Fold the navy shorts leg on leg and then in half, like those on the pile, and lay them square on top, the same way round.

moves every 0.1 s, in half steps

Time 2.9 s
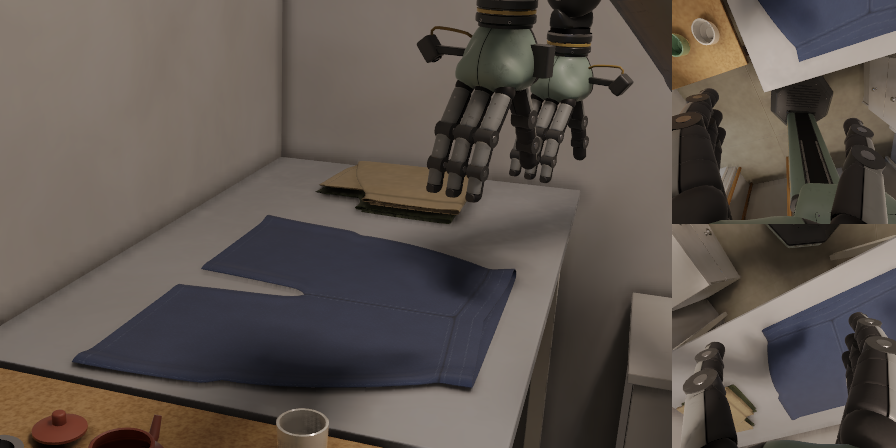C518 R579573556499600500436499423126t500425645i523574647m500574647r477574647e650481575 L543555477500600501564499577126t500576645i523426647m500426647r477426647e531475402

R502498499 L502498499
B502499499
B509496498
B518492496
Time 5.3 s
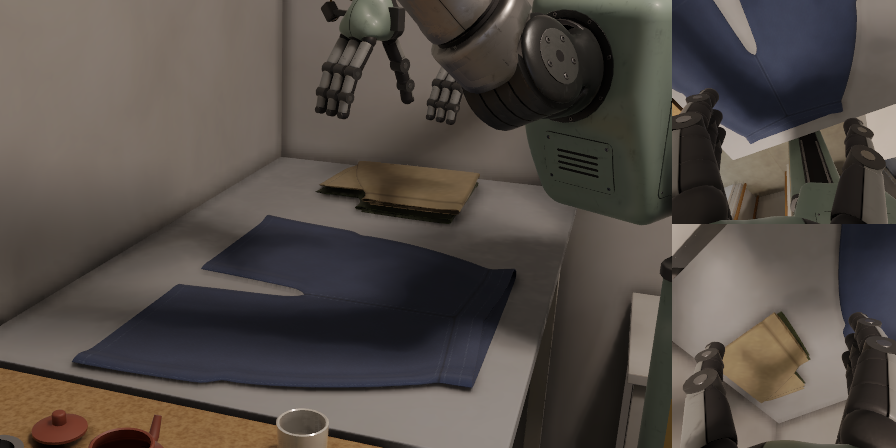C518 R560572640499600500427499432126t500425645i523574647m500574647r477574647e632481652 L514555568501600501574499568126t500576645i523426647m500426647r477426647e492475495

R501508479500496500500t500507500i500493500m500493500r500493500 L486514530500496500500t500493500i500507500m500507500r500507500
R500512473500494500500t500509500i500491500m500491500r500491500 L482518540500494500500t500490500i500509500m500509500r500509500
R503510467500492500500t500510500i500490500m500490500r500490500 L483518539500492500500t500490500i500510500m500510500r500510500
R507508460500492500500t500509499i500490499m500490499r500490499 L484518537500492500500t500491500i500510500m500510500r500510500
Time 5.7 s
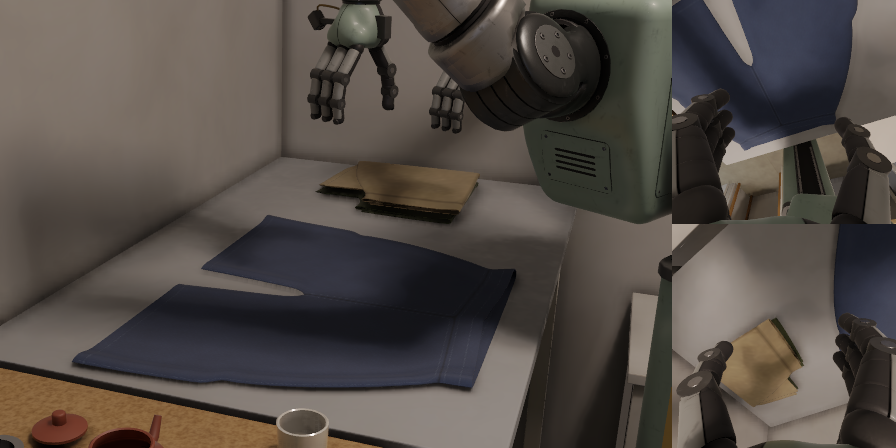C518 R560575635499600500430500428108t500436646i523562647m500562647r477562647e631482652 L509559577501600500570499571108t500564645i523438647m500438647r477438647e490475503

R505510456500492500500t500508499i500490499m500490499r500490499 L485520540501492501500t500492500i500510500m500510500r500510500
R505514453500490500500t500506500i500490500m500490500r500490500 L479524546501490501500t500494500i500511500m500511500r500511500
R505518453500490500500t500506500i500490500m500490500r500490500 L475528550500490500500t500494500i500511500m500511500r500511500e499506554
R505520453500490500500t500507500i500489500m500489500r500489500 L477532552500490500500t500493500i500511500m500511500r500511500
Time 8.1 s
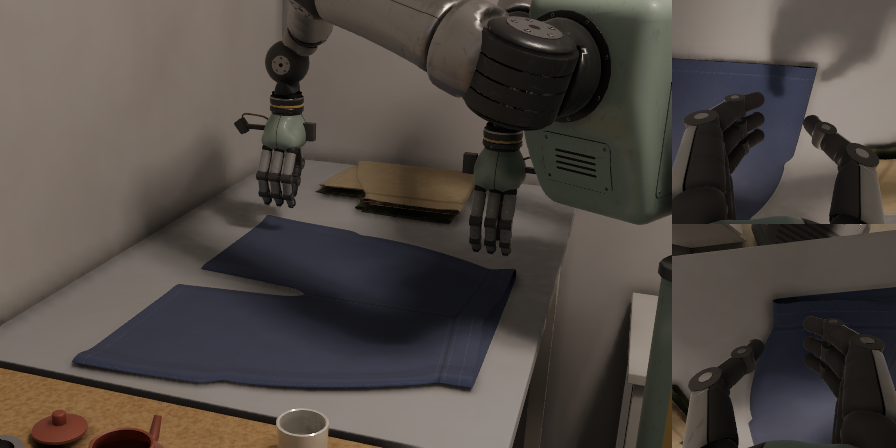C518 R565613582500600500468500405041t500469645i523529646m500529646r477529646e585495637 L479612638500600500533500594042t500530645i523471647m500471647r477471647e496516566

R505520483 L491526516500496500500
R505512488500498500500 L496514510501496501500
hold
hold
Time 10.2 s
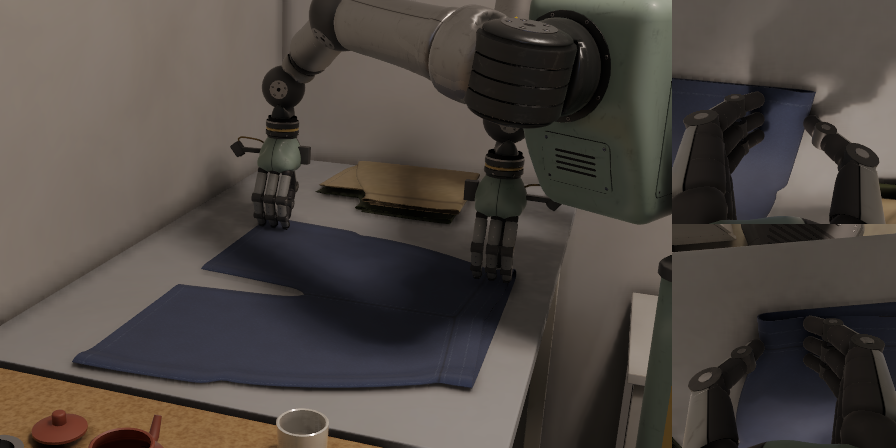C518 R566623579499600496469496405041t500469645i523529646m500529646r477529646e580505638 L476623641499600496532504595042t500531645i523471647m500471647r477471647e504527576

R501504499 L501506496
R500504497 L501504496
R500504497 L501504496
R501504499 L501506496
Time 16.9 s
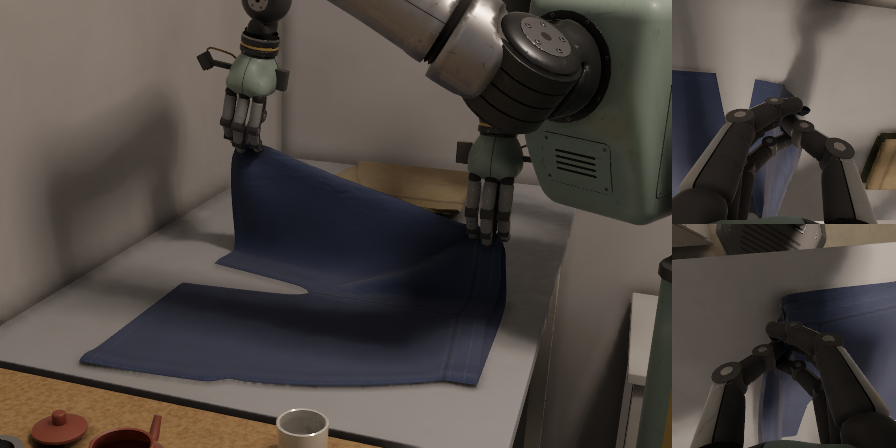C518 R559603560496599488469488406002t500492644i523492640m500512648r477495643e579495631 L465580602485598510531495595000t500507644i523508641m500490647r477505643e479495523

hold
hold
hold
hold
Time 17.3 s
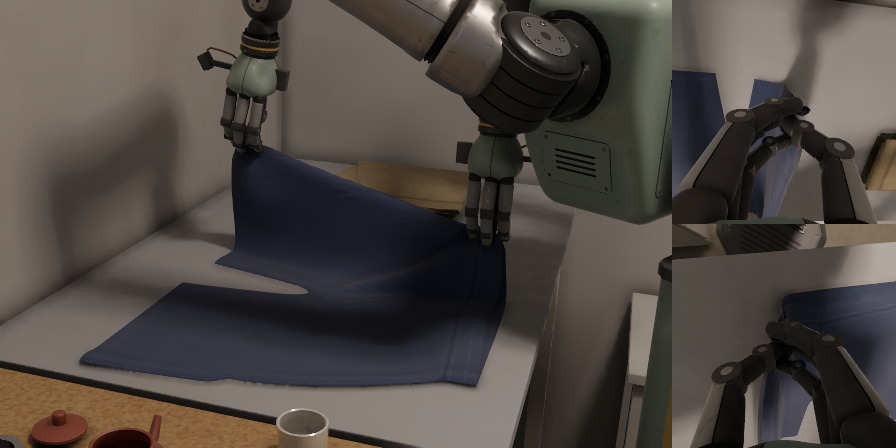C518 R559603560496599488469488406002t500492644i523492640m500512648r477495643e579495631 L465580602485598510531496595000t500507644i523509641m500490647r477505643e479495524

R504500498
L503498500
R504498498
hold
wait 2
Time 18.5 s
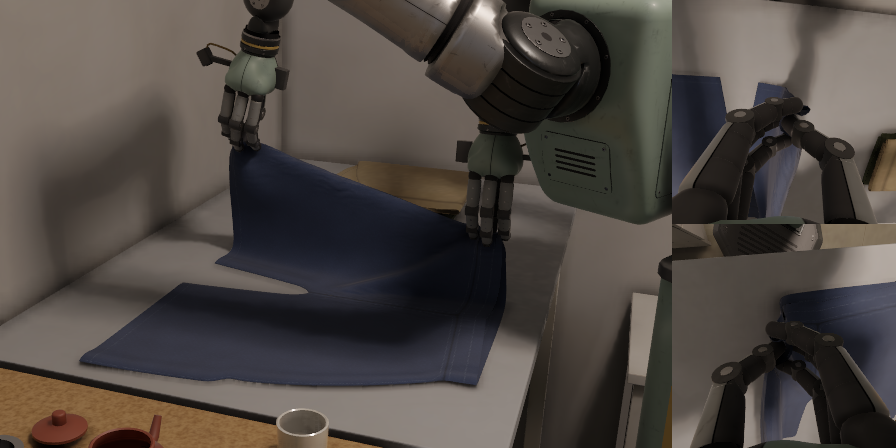C518 R559602559496599485469485406002t500492644i523492640m500512648r477496643e580496632 L464578599481597513533494594000t500507644i523509641m500490647r477505643e478494519

R500490492492500500500 L493476461509502511500
R500488492492500500500 L491472456510502512500
R500488492489500500500 L491470456512502514500
R500490492489500500500 L490472458510502512500e500498438
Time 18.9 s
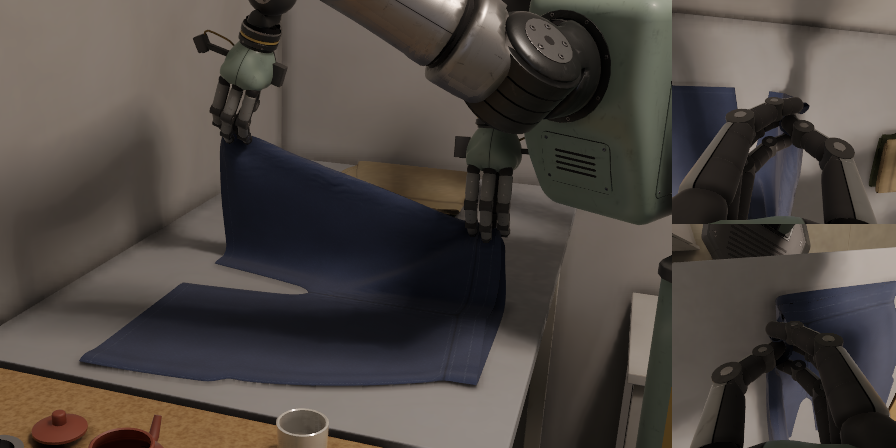C518 R558600557496597478469478408002t500492643i523492640m500512648r477496643e582497636 L461573590472594521535490593000t500506644i523509640m500490647r477505643e477494505

R500490492490500499500 L491474462509502511500
R501492493492500500500 L493478466507500510500
R503494494494500500500 L493482472506500508500
R503496497497500500500 L498488485503500506500
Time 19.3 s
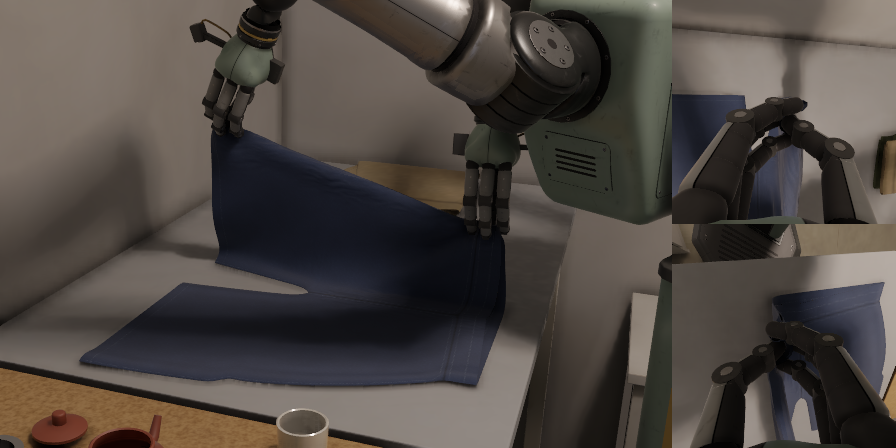C518 R557598556496596473469473409002t500492643i523492640m500512648r477496644e584499639 L459569583466591526537487592000t500506644i523509640m500490647r477505643e478495493

hold
hold
hold
hold
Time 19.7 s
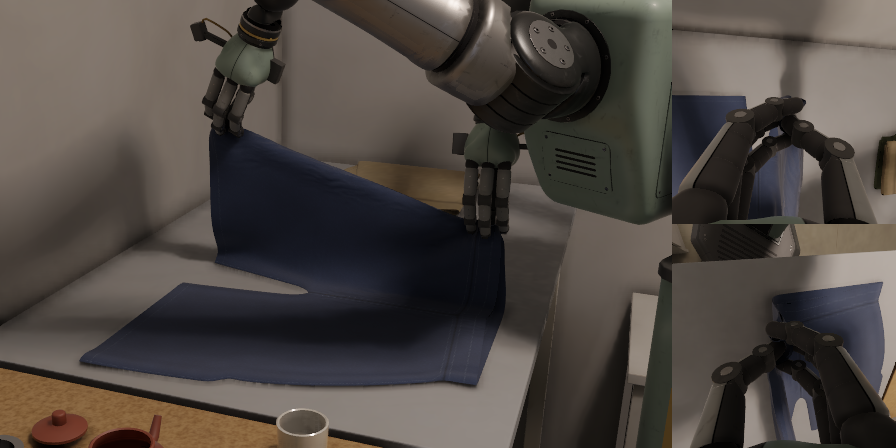C518 R557598556496596473469473409002t500492643i523492640m500512648r477496644e584499640 L459568583466590526537487592000t500506644i523509640m500490647r477505643e478495493

R504500501 L500498503 B499500501
R504500504499502499500 L500498508 B498501502
R506500508 L503498514500502500500 B497502503
R505498513500502500500 L504496520 B496502504
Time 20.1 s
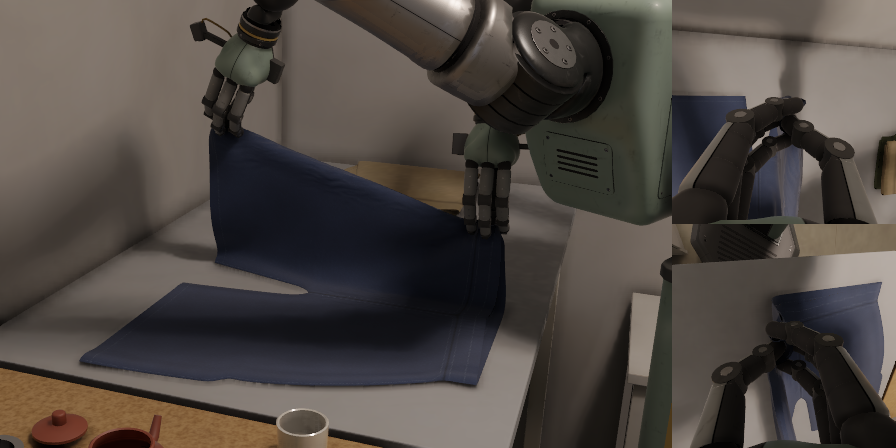C518 R557598556496596472469472409002t500492643i523492640m500512648r477496644e585499640 L459568583466590526537487592000t500506644i523509640m500490647r477505643e478494493

R505500515 L502498524500502500500 B495503506
R505500518500504500500 L505498530 B494504507
R503500523 L505498535500504500500 B493504508
R503500525501504499500 L505498541 B492504510
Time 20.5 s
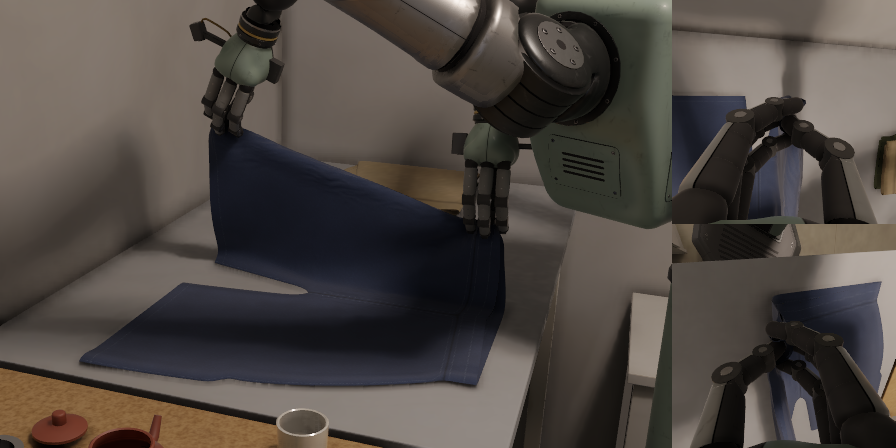C518 R557598556496596472469472409002t500492643i523492640m500512648r477496644e586500640 L459568583466591526537487592000t500506644i523509640m500490647r477505643e479493493

R506500528501506499500 L505498544501504501500 B491505511
R506500531500506500500 L506498548501504501500 B490506511
R504500535500504500500 L507498552500506500500 B489506512
R505500537500506500500e531498523 L506498555500506500500 B488507514
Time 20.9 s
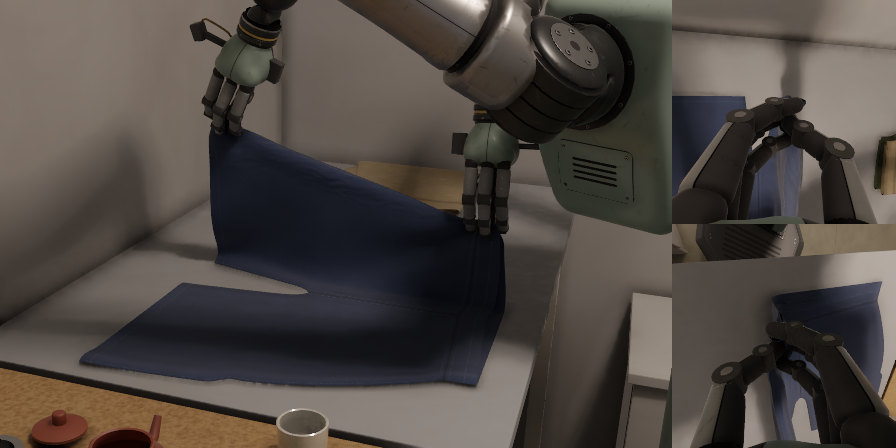C518 R557598556496596472469472409002t500493643i523492640m500512648r477496644e589500639 L459568583466590526537487592000t500506644i523509640m500490647r477505643e482492493

R505500540500506500500 L507498560500506500500 B487507515
R504500540501506499500 L506498562500506500500e509492563 B487507515
R504500540501506499500 L507498564501506501500 B487507515
R503500545500508500500 L506498567501506501500 B486508516
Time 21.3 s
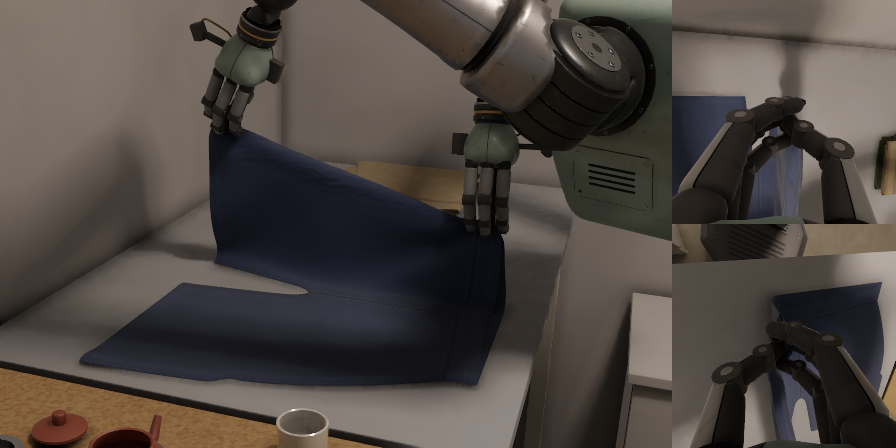C518 R557598556496596472469472409002t500493643i523492640m500512648r477496644e592500637 L459568583466590526537487592000t500506644i523509640m500490647r477505643e487490493

R503500546500508500500 L507498566500506500500 B486508516
R505500546500508500500 L507498567500506500500 B486508517
R504498546502506499500 L508498569501506502500 B485508517
R504498546502506499500 L508498571501506502500 B485509517
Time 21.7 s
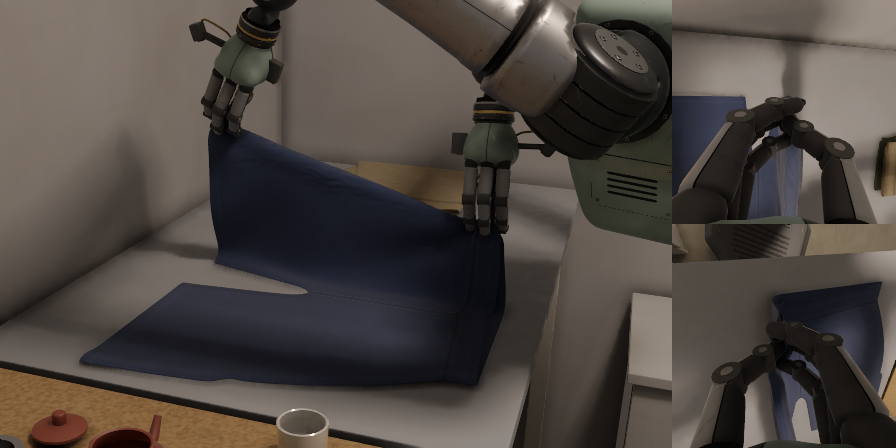C518 R557598556496596472469472409002t500493643i523492640m500512648r477496644e596501635 L459568584466590526536488592000t500506644i523509640m500490647r477505643e492491493

R503500546500508500500 L508498568501506502500 B485509517
R504500545500508500500 L507498565501506502500 B486508516
R503500545502508499500 L506500565500508500500 B486508516
R503500545502506499500e535500517 L507496567500508500500 B486508516
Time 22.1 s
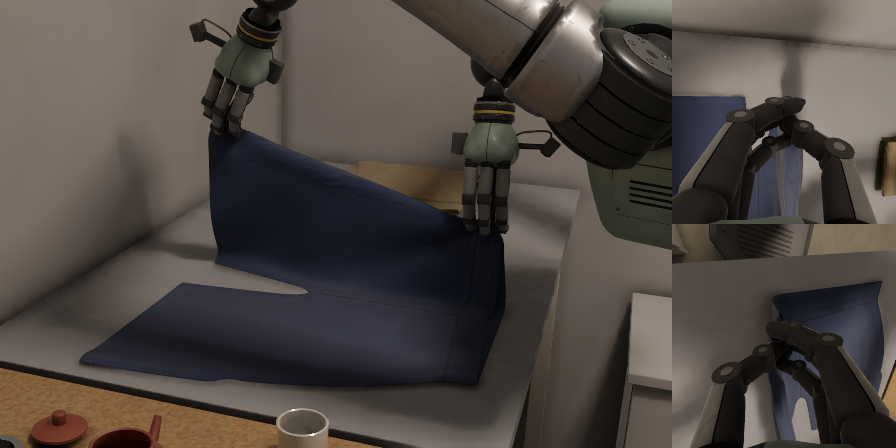C518 R557598556496596472469472409002t500493643i523492640m500512648r477496644e601503633 L459568584466591526537488592000t500506644i523509640m500490647r477505643e499493494

R503500542500506500500e536500516 L505498563501506502500 B486508516
R503498539500506500500 L505498557501504502500 B487507515
R503498537502506499500 L506496556501506502500 B487507515
R503500537502506499500 L505498554500506500500 B488507514
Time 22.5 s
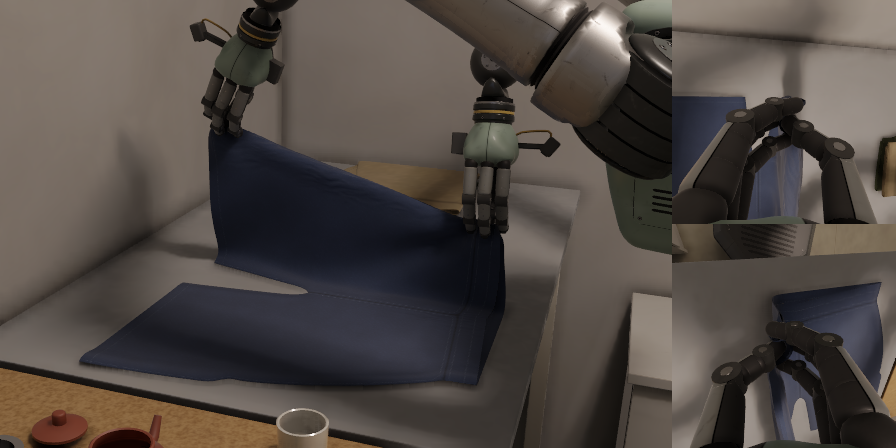C518 R557598556496596472470472409002t500493643i523492640m500512648r477496644e605503630 L459568584466590526537488592000t500506644i523509640m500490647r477505643e507495495

R501500535500506500500 L504498550500504500500 B489506513
R501500532500506500500 L503498546503504501500 B490506512
R503500531502506499500 L504498545503504501500 B490506511
R504498526502504499500 L504496537501504502500 B491505510
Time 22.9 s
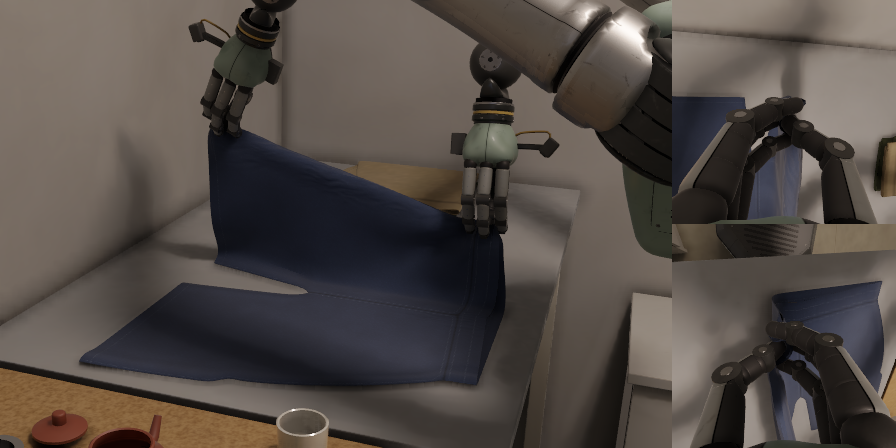C518 R556598556496596472470472409002t500493643i523492640m500512648r477496644e609504627 L458568584466590526536487592000t500506644i523509640m500490647r477505643e516499497

R503498521500504500500 L502496531501504502500 B492504509
R502500520500504500500 L503498529 B493504508
R503500517 L502498524500502500500 B494503506
R502500512501502497500 L501498518 B496503505
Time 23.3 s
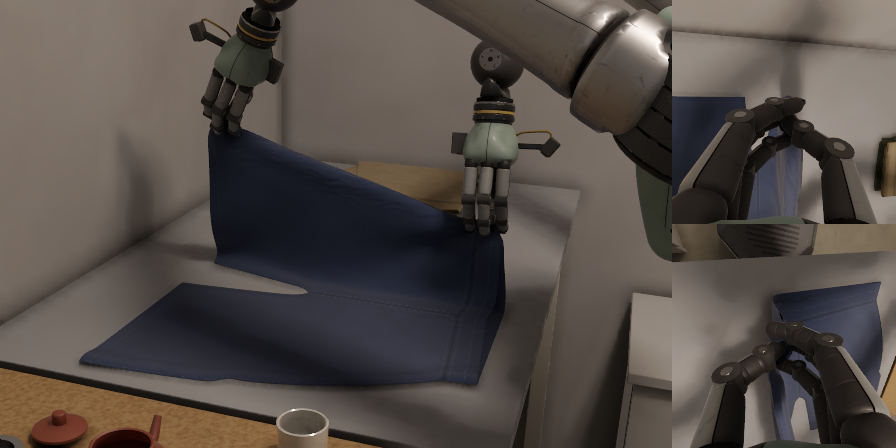C518 R557598556496596472470472409002t500493643i523492640m500512648r477496644e611505626 L459568584466590526537488592000t500506644i523509640m500490647r477505643e520502499

R503500510 L501498511 B497502504
R503500505502502499500 L500498504 B498501503
R503500501 L499498498
L501498497
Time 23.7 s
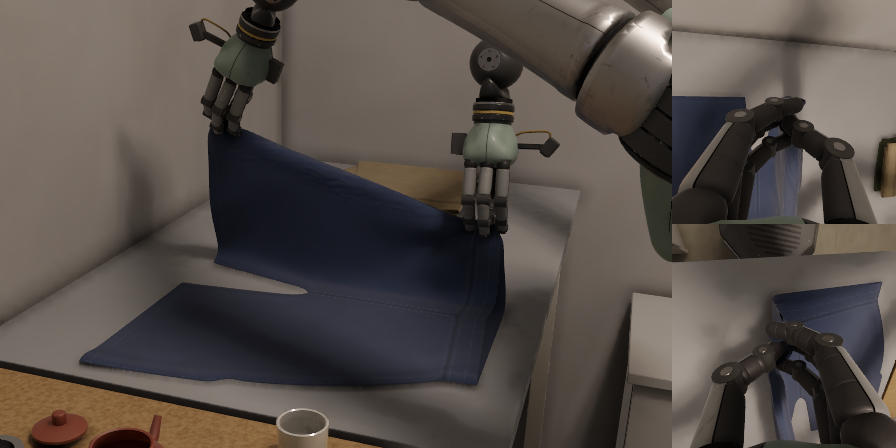C518 R556598556496596472470472409002t500492643i523492640m500512648r477496644e611505625 L459568584466590526536488592000t500506644i523509640m500490647r477505643e523503500

hold
hold
hold
R501498497 L502498495
R501498497500500500500 L503498496500500500500
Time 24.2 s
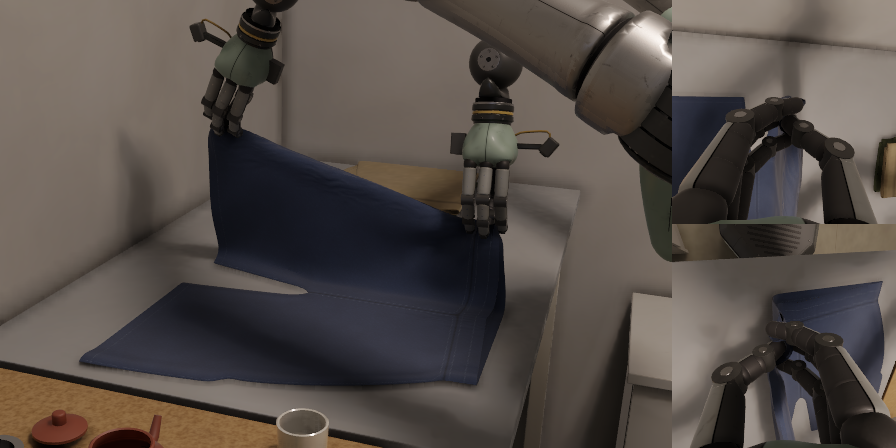C518 R556598556496596472470472409002t500493643i523492640m500512648r477496644e611505625 L459569584466590526536488592000t500506644i523509640m500490647r477505643e523504501

hold
hold
L501498493
hold
hold
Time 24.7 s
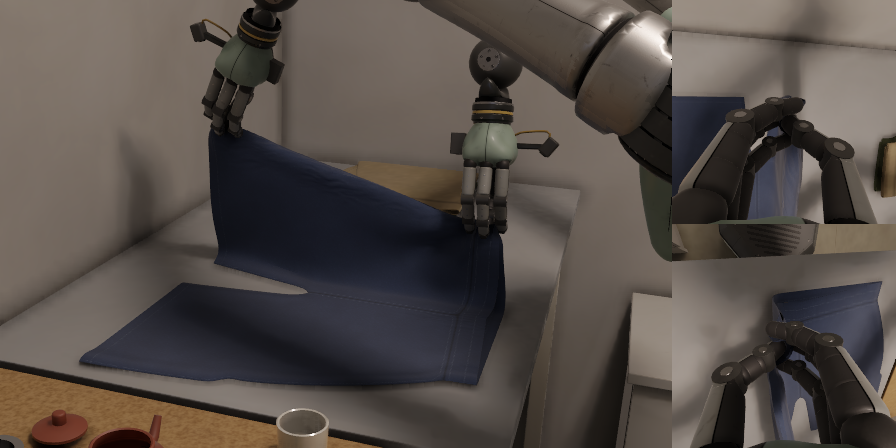C518 R556598556496596472470472409002t500493643i523492640m500512648r477496644e611505625 L459569584466591525536488592000t500506644i523509640m500490647r477505643e523504501

hold
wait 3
R503498496 L500496491
R500490487504500498500 L495488478503500496500
R496480477506500499500 L491480462503502494500
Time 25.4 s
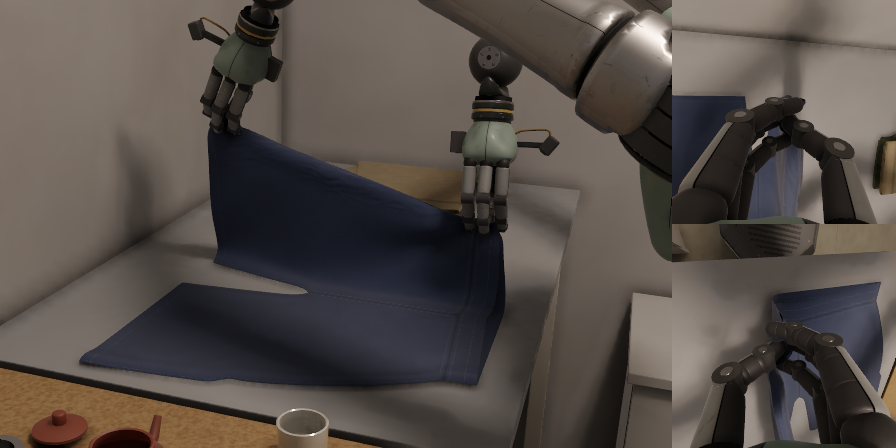C518 R556597555496596473470473408002t500493643i523492640m500512648r477496644e610505624 L458567583467591526537486592000t500506644i523509640m500490647r477505643e522503499

R493476470506500499500 L486478449505502493500
R492474465508500498500 L485478444506502490500
R492474464508502498500 L484480441505502488500
R491476462508502498500 L483486439505502488500
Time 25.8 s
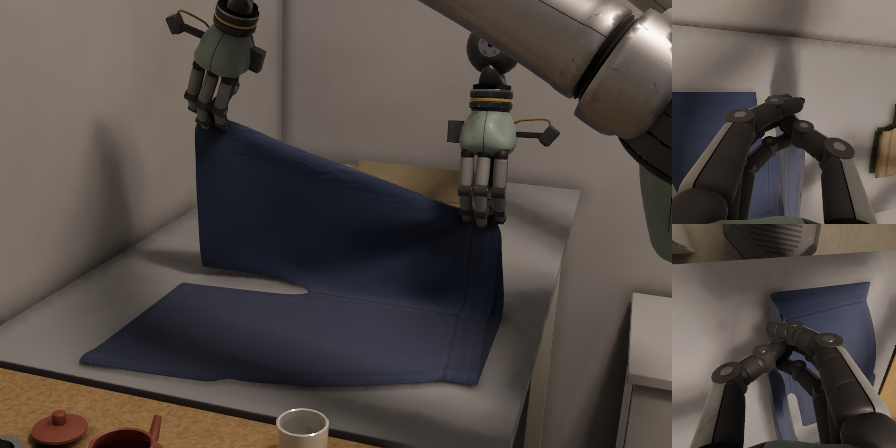C518 R554592548497598478469479407002t500493643i523492640m500512648r477496644e603499619 L455563571475592530537480591000t500506644i523509640m500490647r477505643e515498487

R491480459510500497500 L480492434505502488500
R489484456511500499500e451470452 L480500429507504487500
R488490452511500499500e451472447 L479510425507504487500
R486496449509500500500 L477520421507502487500
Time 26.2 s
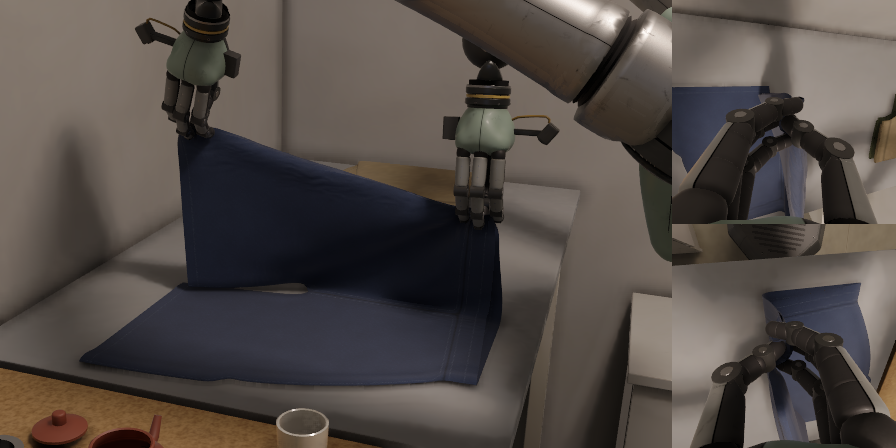C518 R551589539499599486469486406002t500493643i523492640m500512648r477496644e593493609 L450565557483592535537473589000t500506644i523509640m500490647r477505642e508498473

R485506447509500500500 L477532419506502485500
R485514447509500500500 L477540421506502485500
R485520447507500501500 L478546423505502488500
R486526446507500501500 L479546427505502488500
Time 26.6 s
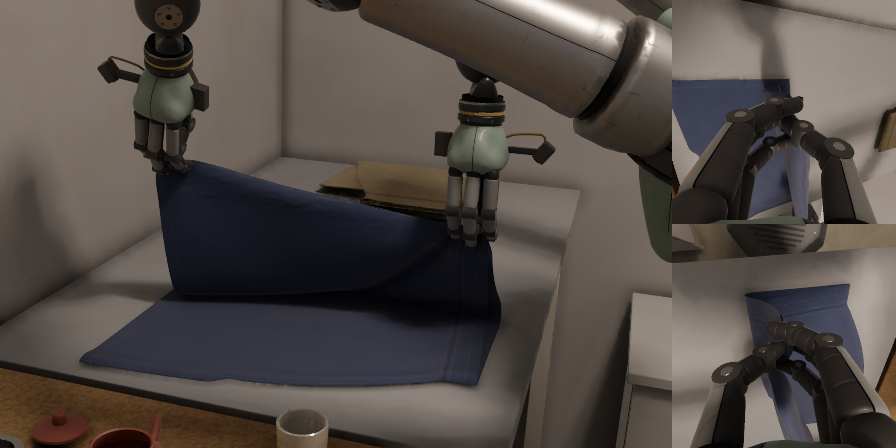C518 R547593527499600492469492405002t500493643i523492640m500512648r477496644e580492596 L445574541493592539536466587000t500506644i523509640m500489647r477506642e502503457

R488528449509500500500 L481546433507502487500
R489528454509500500500e455508434 L484548438505502488500
R488530457507500501500e461510441 L485550442506500490500
R490530460505500502500e464516447 L485552447506500490500
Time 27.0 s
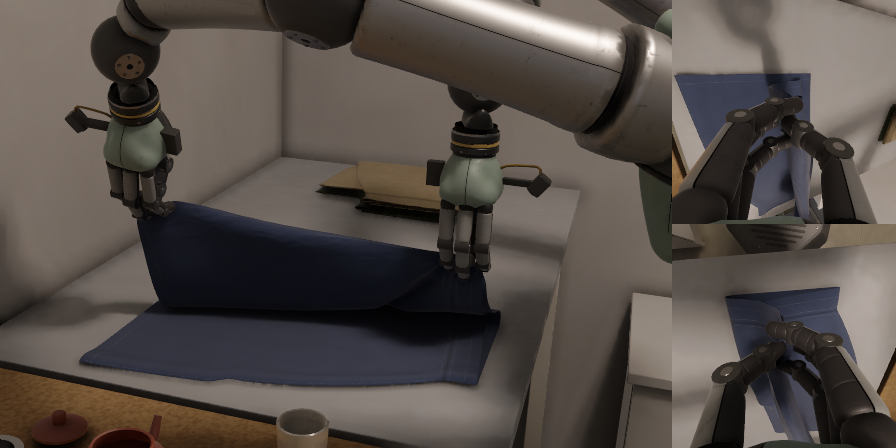C518 R544600517500600498469498405002t500493643i523492640m500512648r477496644e570494582 L440585527501590543533459585000t500506644i523509640m500489648r477506642e499510447

R492532464e468520454 L487550450505502493500
R493532467502500499500e472522456 L489552456505502493500
R493532470504500498500 L490552460505500493500
R494532472504500500500 L490550465505500493500
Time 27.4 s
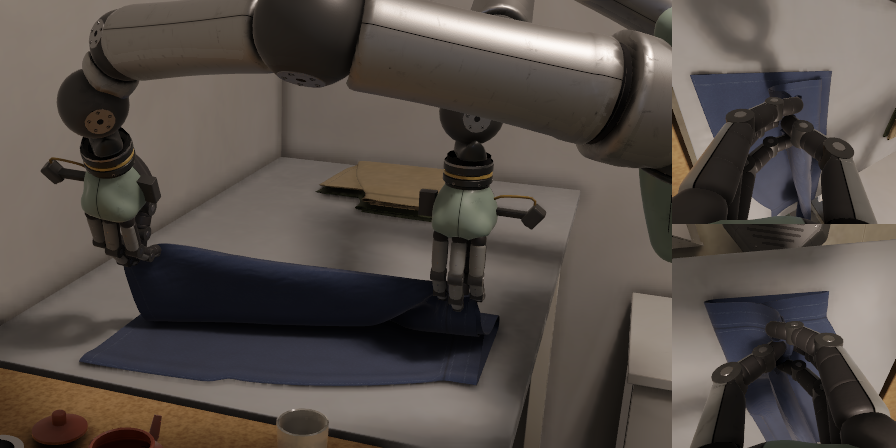C518 R542607510501600501469501405002t500493643i523492640m500512648r477496644e564498572 L437597518506588547532454583000t500506644i523509640m500489648r477506642e497517442

R496530475 L492546468503500494500
R497528479503500501500 L495544471503500494500
R498524483 L496540477502500495500
R500522487502500499500 L496534480503500496500
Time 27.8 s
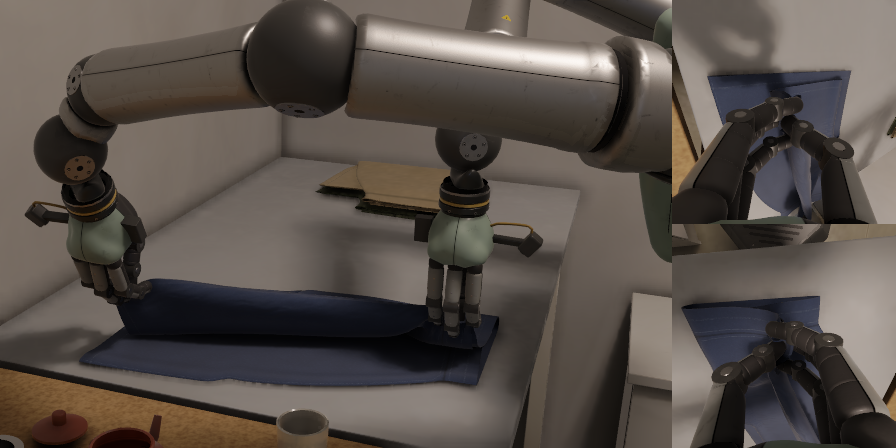C518 R541613505501600503469503405002t500493643i523492640m500512648r477496644e560503565 L435607512511587548530451582000t500506644i523509640m500489648r477506642e496523441

R501512493 L499518489
L501504497
hold
hold
